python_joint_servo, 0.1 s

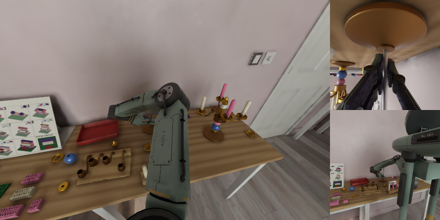R joints 25 114 -120 95 77 -101 -42, 800 -58 63, 21 -79 -57, 97 26 -1, 7. Torso joints 578. Base. Camera 242 -19 563, 78 -18 -59, -22 -98 0
arm.servo_j([0.434, 1.992, -2.096, 1.650, 1.336, -1.768, -0.732])
arm.gripper.move(0.007)
torso.move(0.578)
base.move(0.000, 0.000, 0.000)

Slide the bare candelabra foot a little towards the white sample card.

arm.servo_j([0.436, 2.001, -2.093, 1.659, 1.340, -1.768, -0.724])
arm.gripper.move(0.000)
